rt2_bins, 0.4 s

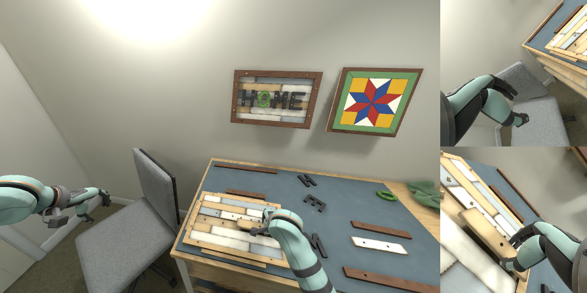R 452 -173 52, 1 2 -100, 98 -18 1, 29, tips 13 16 105, 18 58 105, 3 58 105. L 412 370 208, 0 0 -100, -98 18 0, 41, tips 13 -12 105, 18 -66 105, 3 -66 106. Base. Head 0 27. Camera 135 2 621, 84 0 -54, 0 -100 0

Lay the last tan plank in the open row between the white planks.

0 128 128 123 128 128 128 209 128 128 128 128 128 128 128 128 128 128 128 128 128 128 128 123 128 128 128 128 128 128 128 128 128 128 128 128 128 128
